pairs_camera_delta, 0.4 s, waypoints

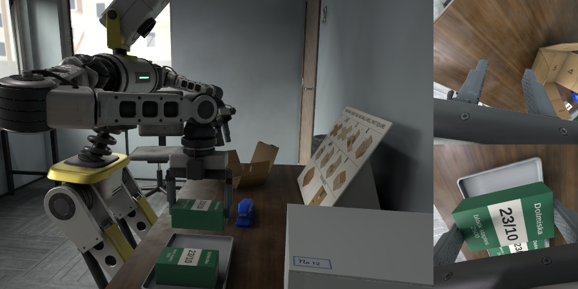R -35 134 700, 0 98 20, 99 3 -16, 105. L 32 -13 1363, 21 96 -20, 44 -27 -86, 46. Base. Camera 363, 0 -98 -20

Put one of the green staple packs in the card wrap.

R: position x=+45 y=-52 z=+77 rotation rx=+0.1 ry=-9.2 rz=-1.7 grip=-10 | L: position x=+0 y=+0 z=+0 rotation rx=+0.0 ry=+0.0 rz=-0.1 | base forward=+0 left=+0 turn_left=+0.0
